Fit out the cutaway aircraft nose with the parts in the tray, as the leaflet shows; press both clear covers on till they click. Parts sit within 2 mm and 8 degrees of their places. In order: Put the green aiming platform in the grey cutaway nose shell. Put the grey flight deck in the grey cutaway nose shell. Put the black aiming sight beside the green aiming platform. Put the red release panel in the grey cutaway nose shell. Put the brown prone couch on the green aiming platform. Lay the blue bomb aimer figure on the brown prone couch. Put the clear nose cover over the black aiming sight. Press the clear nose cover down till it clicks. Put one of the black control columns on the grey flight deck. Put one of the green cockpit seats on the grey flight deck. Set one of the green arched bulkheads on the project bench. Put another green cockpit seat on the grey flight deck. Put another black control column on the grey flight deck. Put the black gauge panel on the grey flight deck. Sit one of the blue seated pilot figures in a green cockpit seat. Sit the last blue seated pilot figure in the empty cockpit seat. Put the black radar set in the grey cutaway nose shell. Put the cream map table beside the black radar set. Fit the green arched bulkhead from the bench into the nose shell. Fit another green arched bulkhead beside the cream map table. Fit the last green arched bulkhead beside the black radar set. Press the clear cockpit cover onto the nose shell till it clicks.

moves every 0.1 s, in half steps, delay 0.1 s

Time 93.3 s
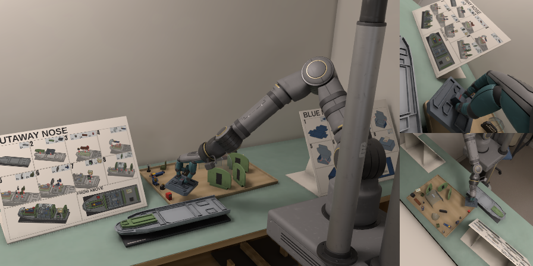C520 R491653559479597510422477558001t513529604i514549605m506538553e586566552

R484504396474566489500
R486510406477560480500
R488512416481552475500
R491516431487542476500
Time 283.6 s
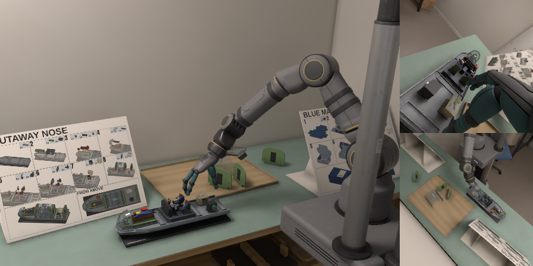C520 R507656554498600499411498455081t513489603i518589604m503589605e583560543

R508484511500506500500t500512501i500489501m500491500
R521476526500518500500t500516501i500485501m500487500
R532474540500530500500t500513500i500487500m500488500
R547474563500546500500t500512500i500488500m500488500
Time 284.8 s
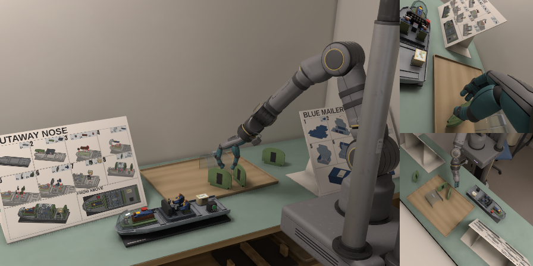C520 R533649589499600501410498543019t513524604i518555605m504556605e597550537

R575498601500576500500t500502500i500498500
R575502601499576497500t501505499i500496499m500498500
R575504601499576497500t500501500i500499500m500499500
R575504601501576498500t500499500i500502500
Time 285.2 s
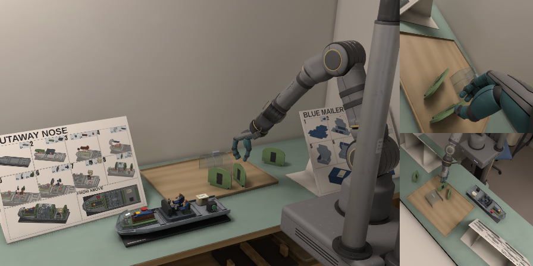C520 R544649604499600500434499575014t513527604i518552605m504554605e593551536

R575504601500578500500
R575504601501578498500
R574504603501576498500e390576497
R574504603501576498500
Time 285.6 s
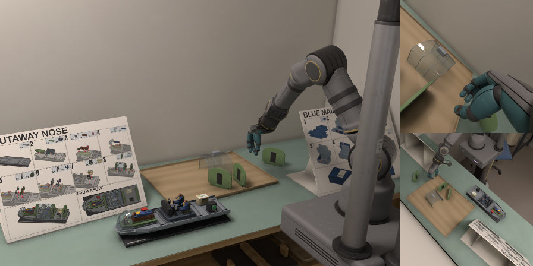C520 R559650624499600500480500598017t513525604i518554605m504554605e578559535

R573506601501574498500
R570508597501572498500
R567512591501568498500
R558512577501560498500
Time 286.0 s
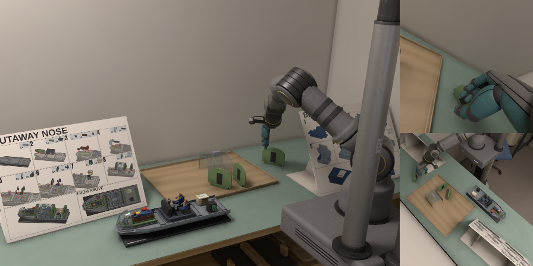C520 R569651639500600500518500598017t513525604i518554605m504554605e565578541

R547514563500550500500
R533514543500534500500
R523514527502522501500
R512508512
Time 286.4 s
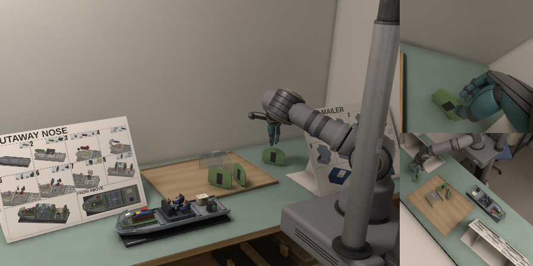C520 R577653650500600499545501589017t513525604i518554605m504554605e565589549

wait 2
R502500501
hold
R502502501
R502506501
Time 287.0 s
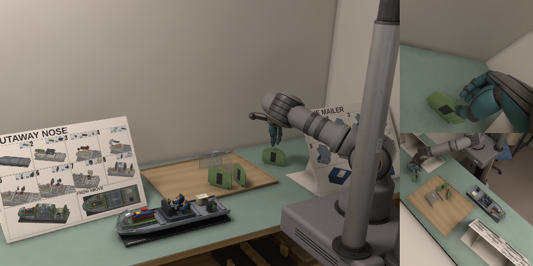C520 R578654650500600500547500588017t513525604i518554605m504554605e565590549

R503514499
R503526499
R503536499
R502536501
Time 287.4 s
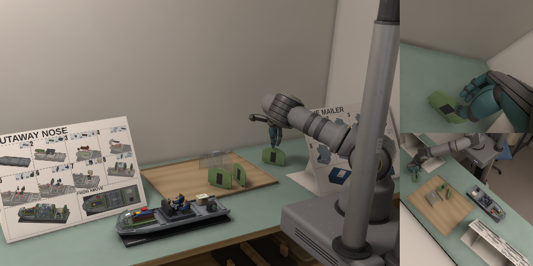C520 R578658650500600500547500588017t513525604i518554605m504554605e565591550

R502528501500498500500t500502500i500497500m500498500
R502518501t500504500i500495500m500495500
R502510501
Rt500504500i500495500m500495500
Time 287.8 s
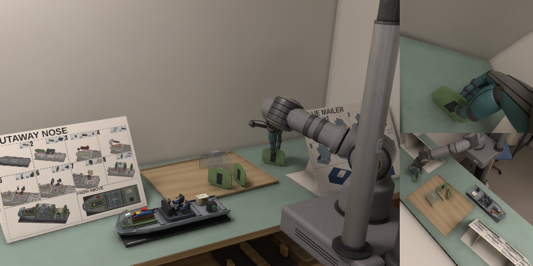C520 R578662650500600500546500589012t513527604i518551605m504551605e565593551

Rt500503500i500495500m500495500
Rt500503500i500495500m500495500
Rt500504500i500494500m500495500
Rt500499500i500496500m500499500
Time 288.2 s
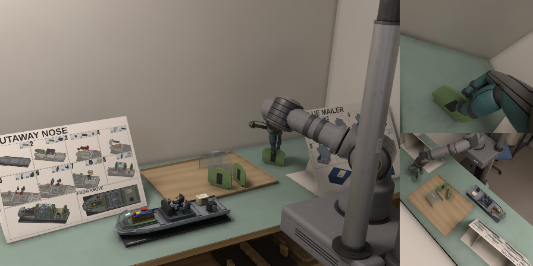C520 R578662650500600500546500589003t513530604i518546606m504546605e565593551

Rt500506498i499496498m500499499
Rt501513495i499493496m500497498
Rt502518493i499492495m500496497
R500494500m500495497
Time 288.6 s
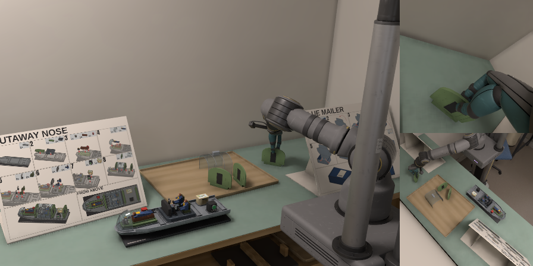C520 R578662650500600500546500589001t512531604i518544606m503545605e565593551

R500488500t502516494i499490495m500494497
R500476500i499489495
R503470499
R503470499
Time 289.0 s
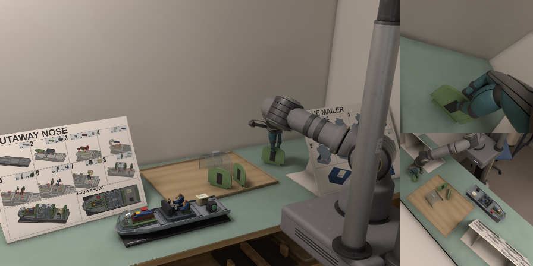C520 R578659650500600500546500589000t513532604i518545605m503545605e565592550

R503476499
hold
hold
hold
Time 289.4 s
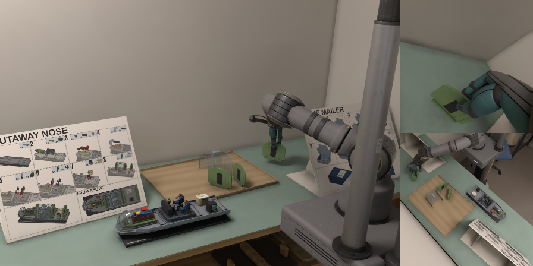C520 R578656650500600500546500589000t513532604i518545605m503545605e565590550

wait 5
R499492497
R495480493500496500500e494494490
R482466478500488500500
R468456462501478498500
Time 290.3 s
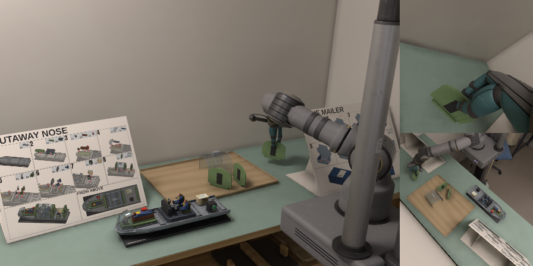C520 R576653648500600500543500590000t513532604i518545605m503545605e564589548

R449450440501464498500
R434448421501452498500
R420452405500444500500
R412456397500438500500
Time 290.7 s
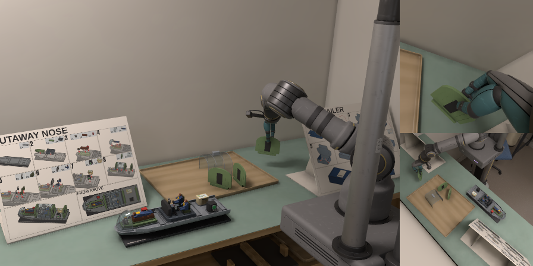C520 R565644635501600502516498599000t513532604i518545605m503545605e564575535

R408462392501436498500
R409466391501434498500
R407472390501434498500
R407474390500434500500
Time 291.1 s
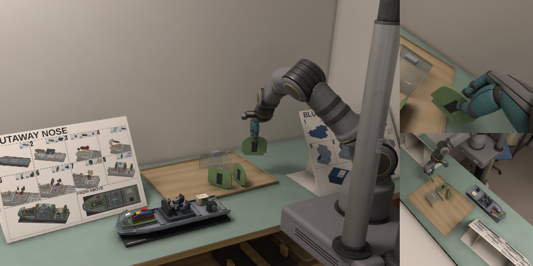C520 R549639616501600503477497597000t513532604i518545605m503545605e572559522

R406476392500434500500e563446462
R406478392500434500500
R406480392500434500500
R407482390502434501500
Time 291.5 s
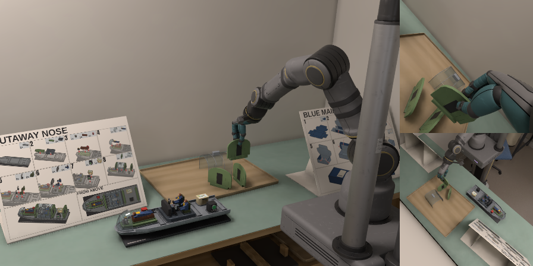C520 R534635599500600504445497584000t513532604i518545605m503545605e583551517

R407484390501434503500
R407486390501434503500
R406488392499434502500
R406490392499432502500
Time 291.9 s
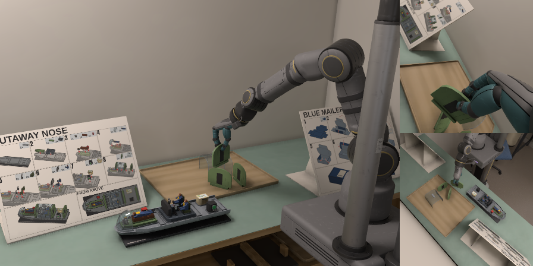C520 R518633580498600505417495556000t513532604i518545605m503545605e589548517

R406494392499432502500e488506505
R406498392501432503500
R405502389501434503500
R406504392501434503500
